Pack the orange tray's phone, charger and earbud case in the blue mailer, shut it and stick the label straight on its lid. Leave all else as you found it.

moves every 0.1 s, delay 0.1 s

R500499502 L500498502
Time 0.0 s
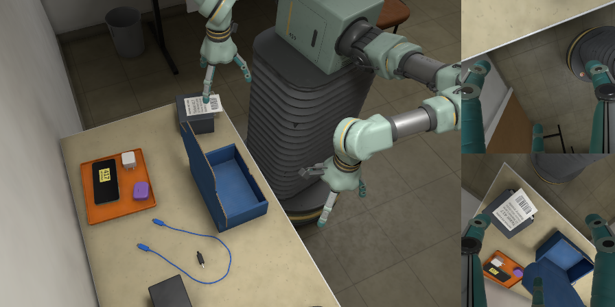C554 R493689451500600500557500418142t500418647i571541647m429541647e470647515 L565714372500600500443500582142t500582647i571459647m429459647e631643394

B502503504
B508512514
R501499500 L501499500 B516525527
B523536539
L503504493 B529545548
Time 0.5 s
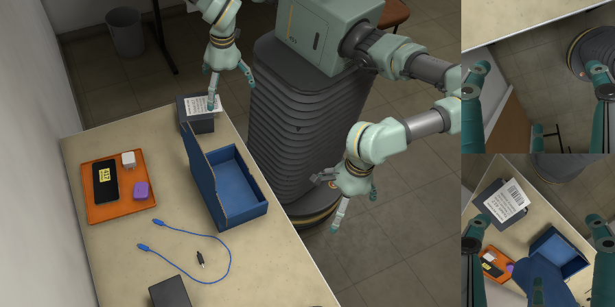C554 R498689436500600500563499422142t500418647i571541647m429541647e471647497 L575713362500600499437501578142t500582647i571459647m429459647e640643387

B532551554
B532553556
B531550554
B528544549
B523536540
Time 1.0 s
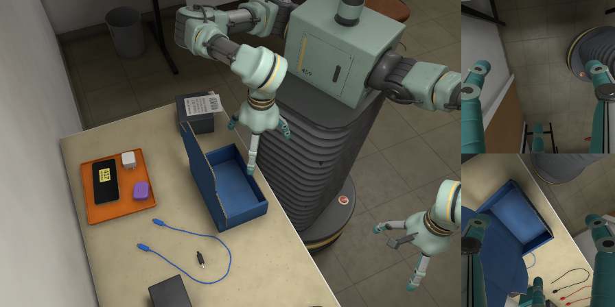C554 R522690388500600501577501436142t500418647i571541647m429541647e481646445 L612715331500600501423499564142t500582647i571459647m429459647e669643371

B516526528
B508514515
hold
hold
hold
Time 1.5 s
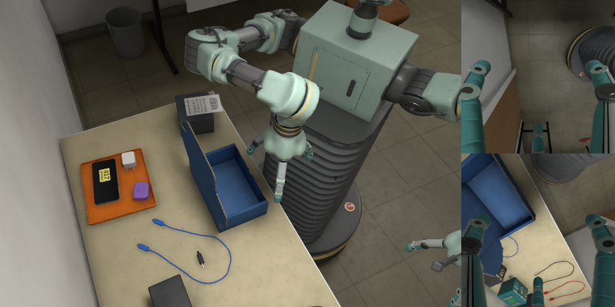C554 R529689378500600500580500440142t500418647i571541647m429541647e485647432 L622714325500600500420500560142t500582647i571459647m429459647e678643367

hold
hold
hold
hold
hold
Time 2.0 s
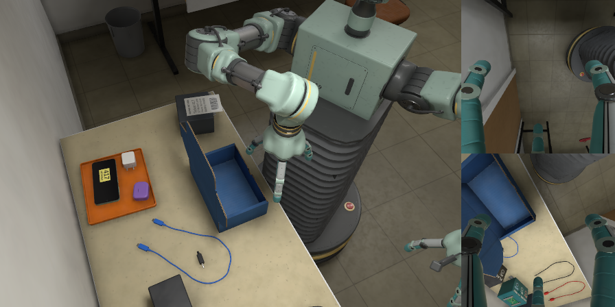C554 R529690377500600501580500440142t500418647i571541647m429541647e486647431 L622715325500600500420500560142t500582647i571459647m429459647e678643367

hold
hold
hold
R499498501t500501500i499500500m501500500
R493490503500498500500t500509500i492496500m508496500
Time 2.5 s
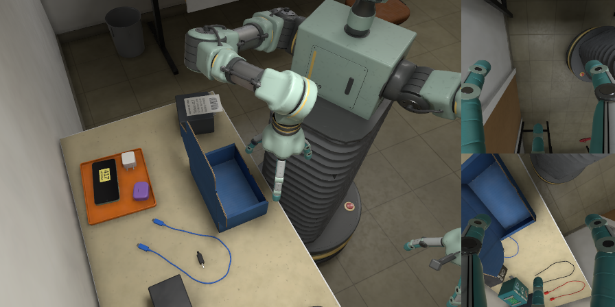C554 R529689378500600500580500440142t500418647i571541647m429541647e486647432 L622714325500600500420500560142t500582647i571459647m429459647e678643367

R484480507500496501500t500512500i490494500m510494500
R472469511500493501500t500511500i491494500m509494500
R461462515500491502500t500508499i491495499m509495499
R452459519501489503500t500506500i491495500m509495500
R446461523501488503500t500505500i497498500m503498500
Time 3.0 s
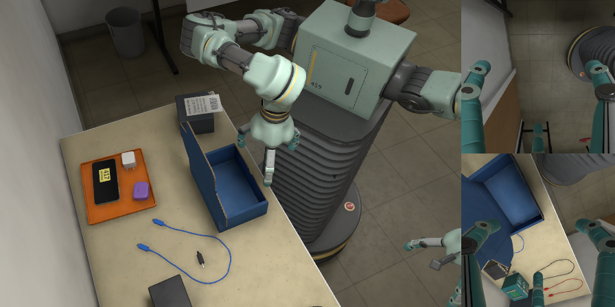C554 R518679381498600501585502448114t500434647i556532647m444532647e483638439 L622714325500600500420500560142t500582647i571459647m429459647e678643367

R442465525501488503500t500506500i497498500m503498500
R439470527501488503500t500503501i489494500m511494500
R436476527501487502500t500498500i498499500m502499500
R434481527501487502500t500499500i497498500m503498500
R433488527501487501500t500502500i504502500m496502500
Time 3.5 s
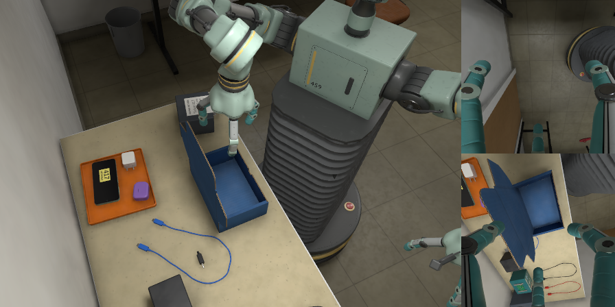C554 R497669390495600501592505461102t500437647i549529647m451529647e478630452 L622714325500600500420500560142t500582647i571459647m429459647e678643367

R432494526501488501500t500503500
R432501525501488500500
R431508523501488500500
R432515521500487499500
R433522519500487499500
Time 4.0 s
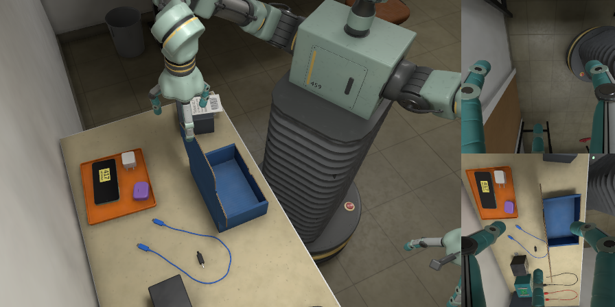C554 R471668399495600502597506477105t500439647i552530647m448530647e471629465 L622714325500600500420500560142t500582647i571459647m429459647e678643367

R436529516500487499500
R438535514500487499500
R441540511500488499500
R443544509500488499500
R447548507500488499500
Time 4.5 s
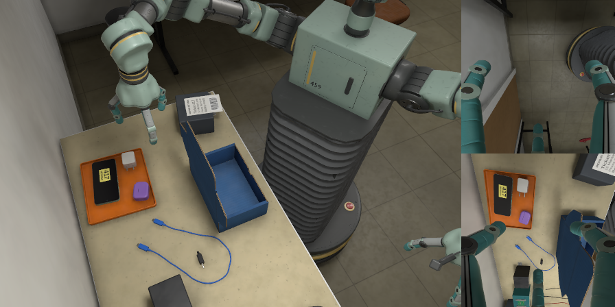C554 R446681404497600501600503494105t500439647i552530647m448530647e464637470 L622714325500600500420500560142t500582647i571459647m429459647e678643367

R450551505500488499500
R453555503500488499500
R456557501499487499500
R459559499499487499500
R461560497499487499500
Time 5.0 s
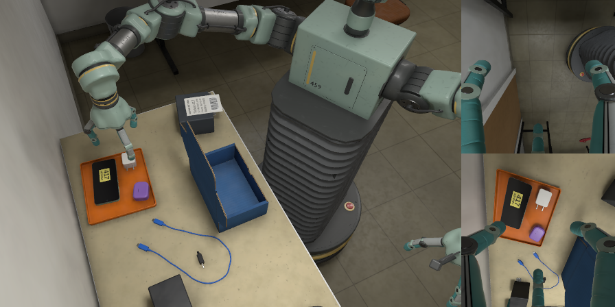C554 R426704405499600501599501512105t500439647i552530647m448530647e458652467 L622714325500600500420500560142t500582647i571459647m429459647e678643367

R464560496499488499500
R468557495500489500500
R475549496500491500500
R481538498500493501500
R489523499
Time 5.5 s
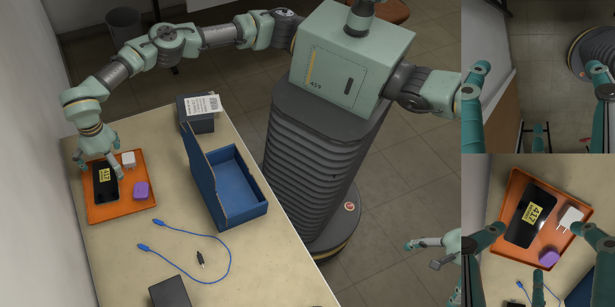C554 R414723402500600501597499525105t500439647i552530647m448530647e458665459 L622714325500600500420500560142t500582647i571459647m429459647e678643367

hold
R499504502499499500500
hold
R501500502
R501499502500500500500
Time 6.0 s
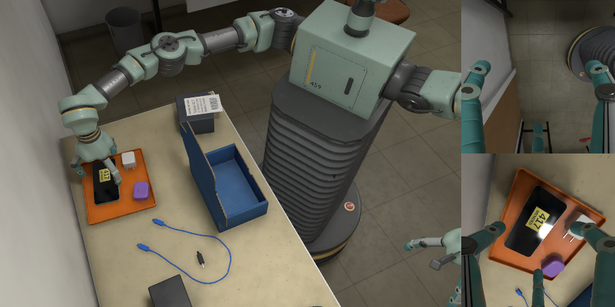C554 R412728402500600500596500528105t500439647i552530647m448530647e459669455 L622714325500600500420500560142t500582647i571459647m429459647e678643367

hold
R502499502
hold
hold
R502508502500501500500t500504500i497498500m503498500
R503518502500502500500t500511500i488493500m512493500
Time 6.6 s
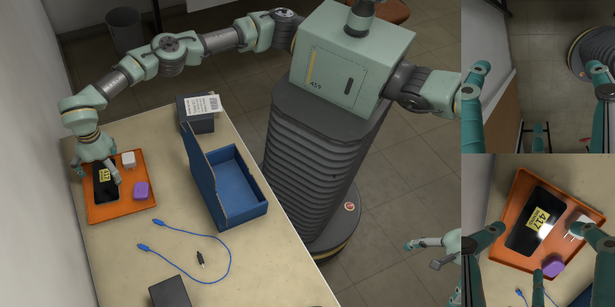C554 R412728402500600500596500528105t500439647i552530647m448530647e460669455 L622714325500600500420500560142t500582647i571459647m429459647e678643367

R503525502t500505500i495497500m505497500
R503526502500502500500t500498500i502501500m498501500
R502524502
R502522502
R502520502
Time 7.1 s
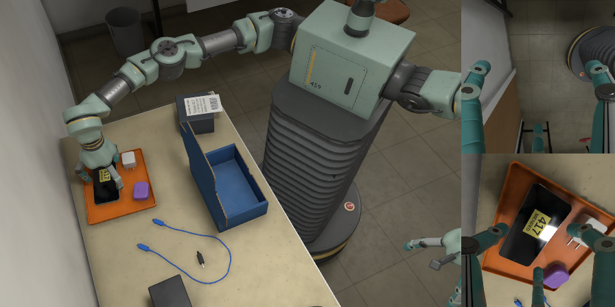C554 R413737402500600500597500526099t500442647i550528647m451528647e459675455 L622714325500600500420500560142t500582647i571459647m429459647e678643367

R502518502
R501513502
hold
Rm499500500
hold
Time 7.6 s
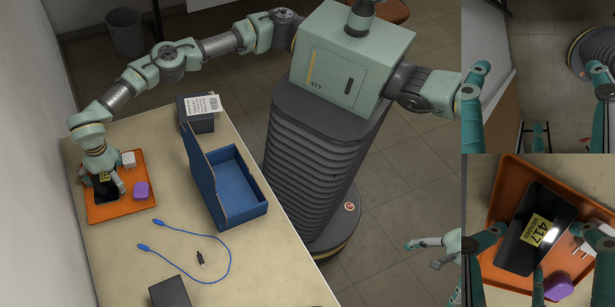C554 R413742402500600500597500526101t500441647i550529647m450529647e459677455 L622714325500600500420500560142t500582647i571459647m429459647e678643367

hold
R500503502500500500500i501501500m499501500
R500501502500500499500t500504500i496499500m504498500
Rt500505500i496498500
R501501502
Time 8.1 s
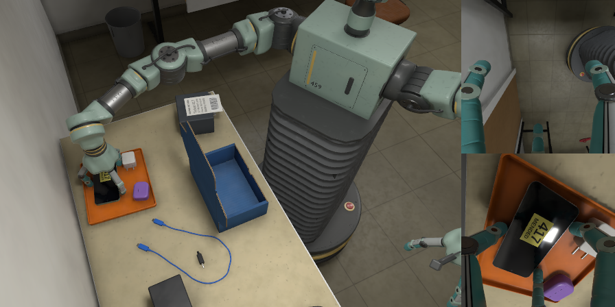C554 R413742402501600500597499526100t500442647i551529647m450529647e459677454 L622714325500600500420500560142t500582647i571459647m429459647e678643367

Ri496497500m504497500
Rt500499500i496497500m500499500
Ri496497500
Ri495497500m499500500
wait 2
Ri495497500
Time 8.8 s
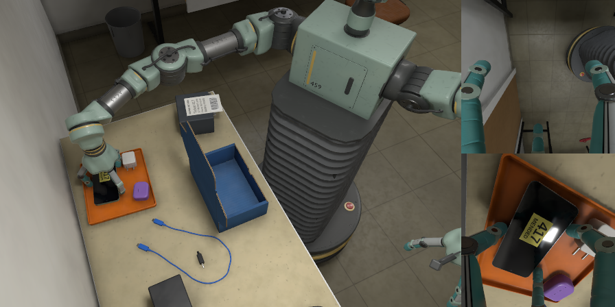C554 R412742402501600500597499526095t500442647i545527646m452527646e459678454 L622714325500600500420500560142t500582647i571459647m429459647e678643367

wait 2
Ri496497500
Ri496497500
Rt500502500i500499500m501500500
Rt500508500i493495500m509496500
Rt500514499i485491498m516491499
R502501502500500499500t500519499i479487497m520488498
Ri482488497m515489498
Rt500521498i484487496m516488497
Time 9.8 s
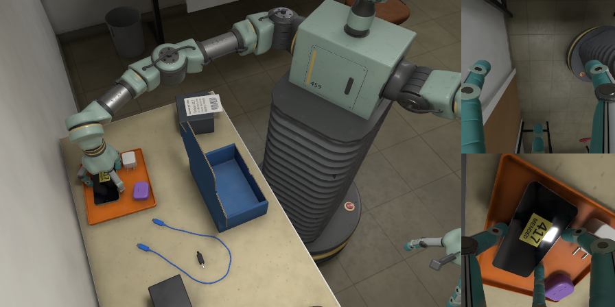C554 R412742402502600500597498526081t500443647i535525646m462525646e459678454 L622714325500600500420500560142t500582647i571459647m429459647e678643367

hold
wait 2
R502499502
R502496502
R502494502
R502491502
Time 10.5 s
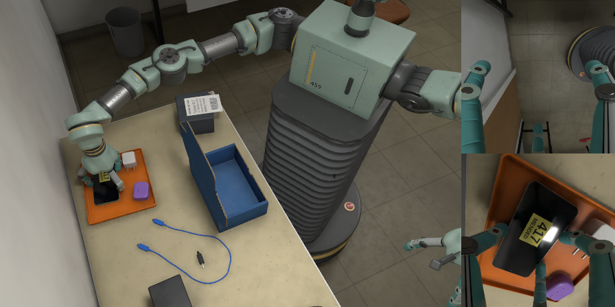C554 R412742402502600500597498525076t500444646i531524645m466525646e460677453 L622714325500600500420500560142t500582647i571459647m429459647e678643367

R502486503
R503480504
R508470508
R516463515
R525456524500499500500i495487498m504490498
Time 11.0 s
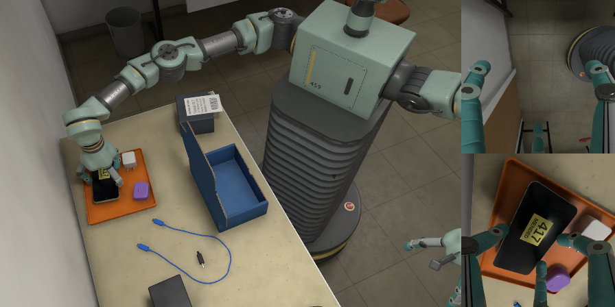C554 R413735402502600500597498526065t500448646i526522644m472522645e457672458 L622714325500600500420500560142t500582647i571459647m429459647e678643367

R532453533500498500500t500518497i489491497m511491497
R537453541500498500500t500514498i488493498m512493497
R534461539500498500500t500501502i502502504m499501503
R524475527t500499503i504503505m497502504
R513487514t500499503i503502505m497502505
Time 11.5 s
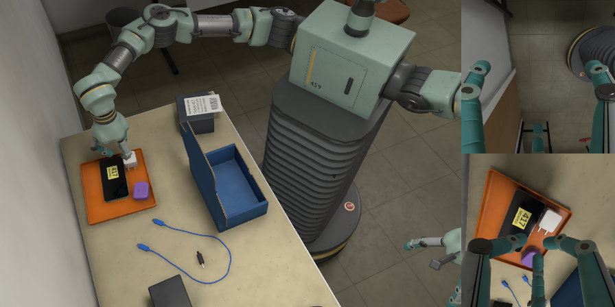C554 R424720413501600500596499527027t500473644i515509642m483510642e452661478 L622714325500600500420500560142t500582647i571459647m429459647e678643367

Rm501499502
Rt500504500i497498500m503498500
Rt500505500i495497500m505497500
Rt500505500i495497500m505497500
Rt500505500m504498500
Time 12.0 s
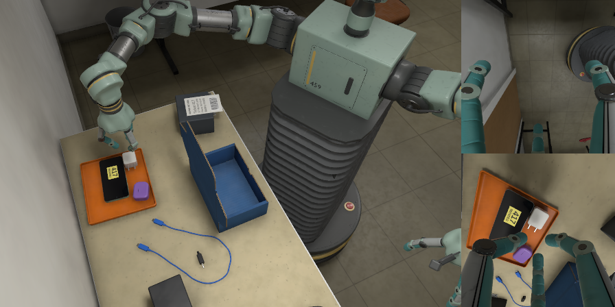C554 R427717416502600501596498528030t500474647i517510647m481511647e452659482 L622714325500600500420500560142t500582647i571459647m429459647e678643367

Rt500493500i511506500m491505500
Rt500484500i520511500m483510500
Rt500476500i526515500m476514500
Rt500474500i526515500m475515500
Rt500479499i520512499m480512499
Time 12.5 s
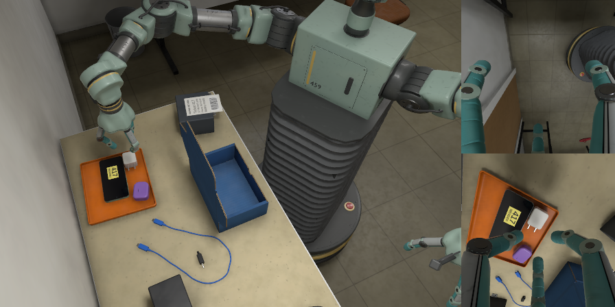C554 R427717417502600501596498528056t500463647i530517647m469518647e452659482 L622714325500600500420500560142t500582647i571459647m429459647e678643367

Rt500487500
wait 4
Ri501500500
hold
hold
hold
